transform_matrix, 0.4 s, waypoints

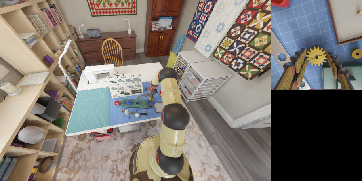R 634 -203 39, 0 0 -100, -94 33 0, 51. Camera 55 167 988, 61 -18 -77, -28 -96 0
matrix: -0.333 -0.943 -0.003 0.634 -0.943 0.333 0.002 -0.203 -0.001 0.004 -1.000 0.039; gripper: 0.051

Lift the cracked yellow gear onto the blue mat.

matrix: -0.335 -0.942 0.000 0.634 -0.942 0.335 -0.002 -0.202 0.002 0.000 -1.000 0.027; gripper: 0.042
